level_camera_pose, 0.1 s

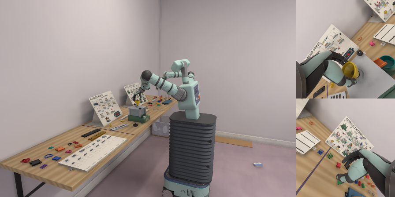R 137 436 2433, 0 100 -1, -83 0 56, 34, tips 12 16 104, 21 63 106, 6 63 105. L -104 484 2011, 0 100 0, 92 0 -39, 48, tips 12 -9 104, 20 -69 105, 5 -70 106. Base. Camera 687, 0 22 97, 100 -1 0
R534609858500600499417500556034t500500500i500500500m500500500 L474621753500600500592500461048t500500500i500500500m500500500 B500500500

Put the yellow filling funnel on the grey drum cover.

Ri499501500 L474621753500600500592500461033t501488499i500507499m500505499
